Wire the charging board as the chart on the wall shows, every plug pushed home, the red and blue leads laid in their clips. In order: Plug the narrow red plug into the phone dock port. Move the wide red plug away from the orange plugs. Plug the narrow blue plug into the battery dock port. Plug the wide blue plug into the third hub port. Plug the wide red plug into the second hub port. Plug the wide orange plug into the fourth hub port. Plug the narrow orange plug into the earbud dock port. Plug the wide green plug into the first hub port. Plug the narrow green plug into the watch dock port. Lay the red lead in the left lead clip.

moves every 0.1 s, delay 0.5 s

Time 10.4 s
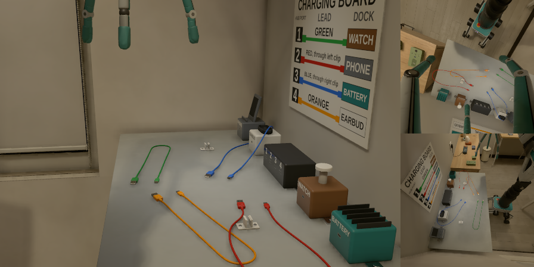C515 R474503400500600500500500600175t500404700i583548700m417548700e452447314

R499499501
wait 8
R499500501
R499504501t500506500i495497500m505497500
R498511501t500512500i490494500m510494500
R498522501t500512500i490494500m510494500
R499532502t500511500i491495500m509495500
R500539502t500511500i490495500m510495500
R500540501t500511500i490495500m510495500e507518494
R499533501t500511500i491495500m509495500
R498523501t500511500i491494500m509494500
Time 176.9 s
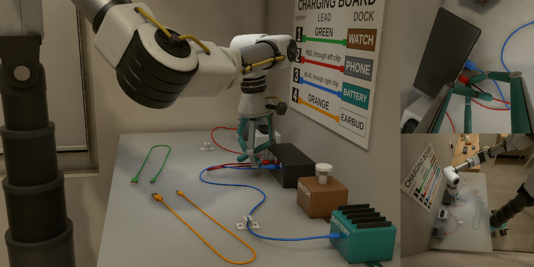C515 R536585482514599506402515488037t500553654i508507671m492507672e481513400

Ri505500502m496502502
Ri504501502m496502502
Ri504502502m496502502
Ri504502502m496502502
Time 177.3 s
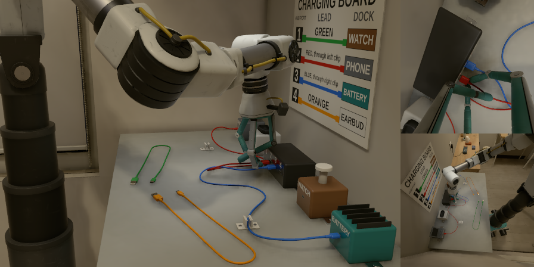C515 R536585482513599506402514488041t500553654i510508673m487508674e481513400

Rm496502502
R498498500t500484507i498498492m509495490
R494493500t500450514i499499491m508495489
R489486499t500435515i500499491
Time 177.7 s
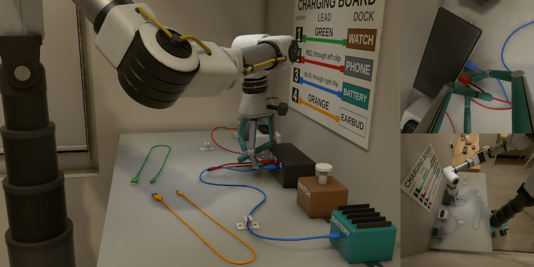C515 R536585482513599506402514488046t500553654i512508674m482511677e481513400

R481475498t500457506i502500498
R474468497t500482498i501501501
R473472497497499500500t500494497
R477483499495499500500t500495499i500500502e500499499
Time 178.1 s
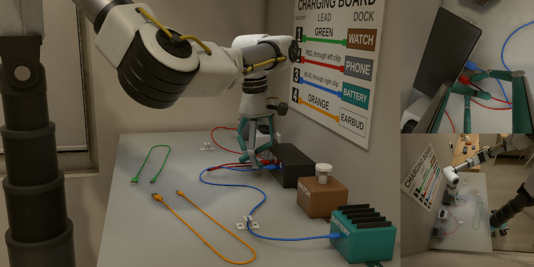C515 R536585482513599506402514488037t500544659i511507670m485509673e481513400

R487493500495499500500i500500501e500502503
hold
R498498500
hold
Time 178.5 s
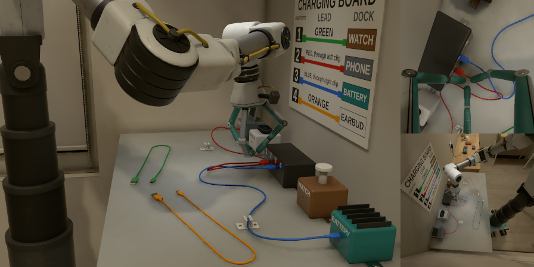C515 R530578481514599506402514488013t500490667i513507666m488507667e481511397

hold
hold
Rt500507506
hold
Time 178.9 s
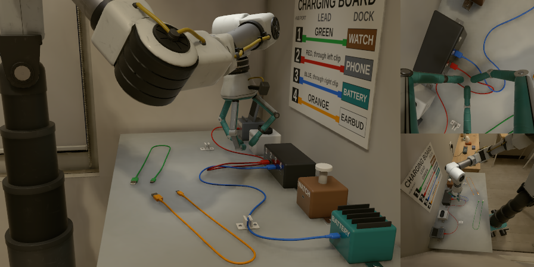C515 R526575480514599502402514487016t500485667i513507667m488507667e481511397

Rt500507505
Rt500507505
Rt500507505
Rt500507505
Rt500509503
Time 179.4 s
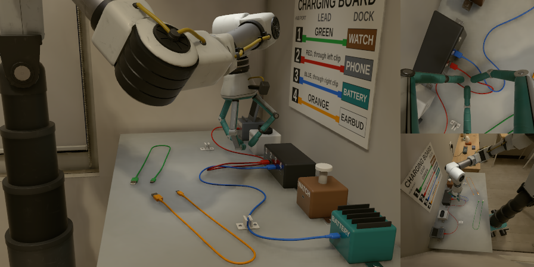C515 R525575480514599502402514487014t500489671i513508667m488507667e481511397

Rt500511500
Rt500513497
Rt500515495
Rt500514494
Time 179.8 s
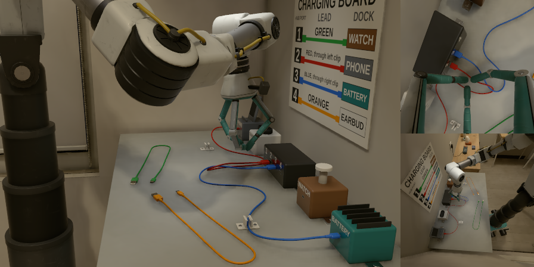C515 R526575480514599502402514487008t500498678i513508667m488507667e481511397

Rt500514494
Rt500514493
Rt500514493
R500500501t500513492
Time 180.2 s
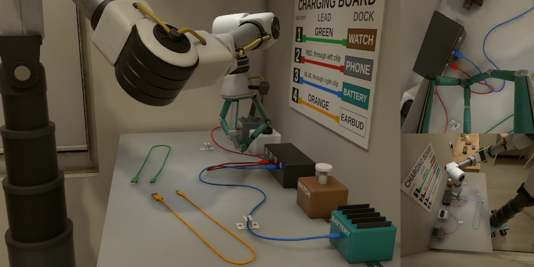C515 R526575480514599502402514487014t500512677i513508667m488507667e481511397

R503501501t500513492
R506503501500499500500t500513491
R510504502t500512491
R511506502
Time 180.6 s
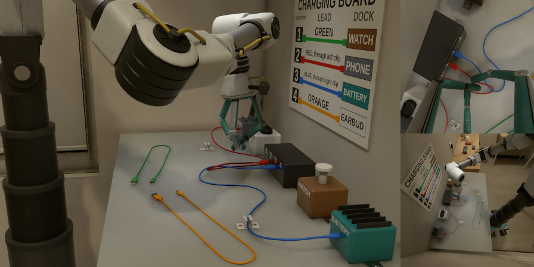C515 R526575480514599502402514487027t500531669i513508667m488507667e481511397

R512507502
R512509502
R512510502
R510511502
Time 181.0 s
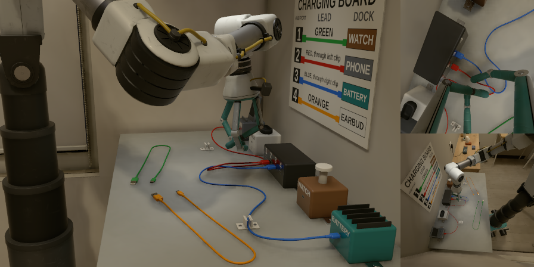C515 R527576480514599502402514486039t500548658i513508667m488507667e481511398

R508512502
R505513501
R502513501
R501511501
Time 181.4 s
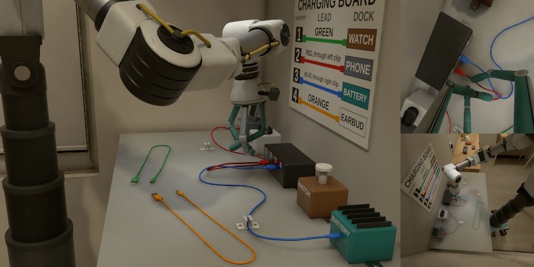C515 R532579481513599502402513486042t500553654i513508667m488507667e482511399

R500507501
hold
hold
hold
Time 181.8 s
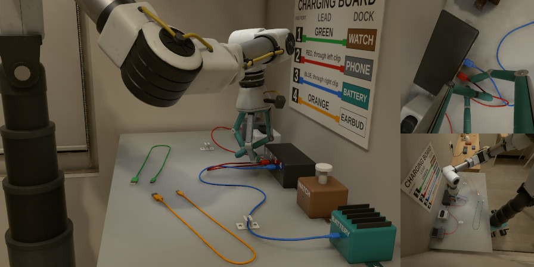C515 R535583481513599502402513486042t500553654i513508667m488507667e482512401

hold
R500499501
hold
hold
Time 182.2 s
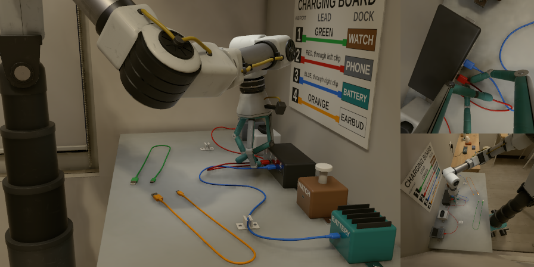C515 R535586481514599502402514486042t500553654i513508667m488507667e482513402

hold
Ri497498502m503498502
hold
Ri494496496m506496496
Ri494496496m506496496
Ri494496496m506497496
Ri494497496m506497496
Ri494497496m506497496
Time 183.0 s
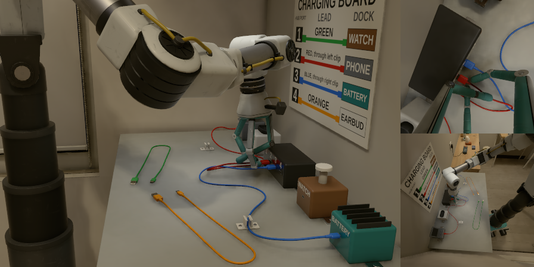C515 R535586482514599502402514486042t500553654i512508668m488507668e482513402

hold
hold
R502498500i497499498m503499498
R505498501
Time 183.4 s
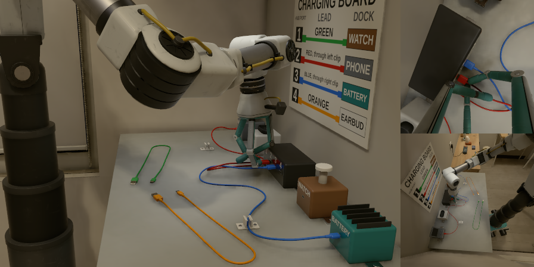C515 R535586482514599502402514486034t500553654i508504666m493504666e482513402

R508497501
R510497502
R513497502i497496498m503496498
R515497502i499497499m501496499
R514497502
